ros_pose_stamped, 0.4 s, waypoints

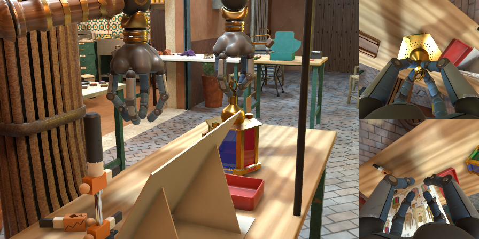R 503 -278 238, 0 0 -100, 96 29 0, 40, tips 0 -30 179, 30 0 179, 0 30 179, -30 0 179. L 638 61 251, 0 0 -100, 96 -29 0, 19, tips 0 20 178, 20 1 178, 0 -19 179, -19 0 178. Base. Camera 1033 -1124 474, -43 87 -24, 90 44 -2
right_pose: {position: {x: 0.5031, y: -0.2783, z: 0.2378}, orientation: {x: -0.598, y: -0.802, z: -0.001, w: 0.001}}
right_gripper: {position: 0.0396}
right_thumb: {thumb_x: 0.0000, thumb_y: -0.0295, thumb_z: 0.1792}
right_index: {index_x: 0.0300, index_y: 0.0003, index_z: 0.1786}
right_middle: {middle_x: 0.0001, middle_y: 0.0296, middle_z: 0.1788}
right_ring: {ring_x: -0.0298, ring_y: 0.0001, ring_z: 0.1787}
left_pose: {position: {x: 0.6376, y: 0.0605, z: 0.2514}, orientation: {x: -0.802, y: -0.597, z: 0.000, w: 0.000}}
left_gripper: {position: 0.0190}
left_thumb: {thumb_x: 0.0000, thumb_y: 0.0196, thumb_z: 0.1782}
left_index: {index_x: 0.0196, index_y: 0.0006, index_z: 0.1777}
left_middle: {middle_x: 0.0001, middle_y: -0.0190, middle_z: 0.1787}
left_ring: {ring_x: -0.0194, ring_y: 0.0001, ring_z: 0.1780}
base: {forward: 0.0000, left: 0.0000, turn_left: 0.000}

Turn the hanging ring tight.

right_pose: {position: {x: 0.5027, y: -0.2780, z: 0.2378}, orientation: {x: -0.598, y: -0.802, z: -0.001, w: 0.000}}
right_gripper: {position: 0.0397}
right_thumb: {thumb_x: 0.0000, thumb_y: -0.0296, thumb_z: 0.1792}
right_index: {index_x: 0.0302, index_y: 0.0003, index_z: 0.1786}
right_middle: {middle_x: 0.0000, middle_y: 0.0295, middle_z: 0.1789}
right_ring: {ring_x: -0.0293, ring_y: 0.0001, ring_z: 0.1787}
left_pose: {position: {x: 0.6375, y: 0.0611, z: 0.2524}, orientation: {x: -0.921, y: -0.389, z: 0.001, w: 0.001}}
left_gripper: {position: 0.0044}
left_thumb: {thumb_x: 0.0000, thumb_y: 0.0085, thumb_z: 0.1721}
left_index: {index_x: 0.0039, index_y: 0.0000, index_z: 0.1688}
left_middle: {middle_x: 0.0001, middle_y: -0.0004, middle_z: 0.1684}
left_ring: {ring_x: -0.0040, ring_y: 0.0000, ring_z: 0.1697}
base: {forward: 0.0001, left: 0.0000, turn_left: 0.000}
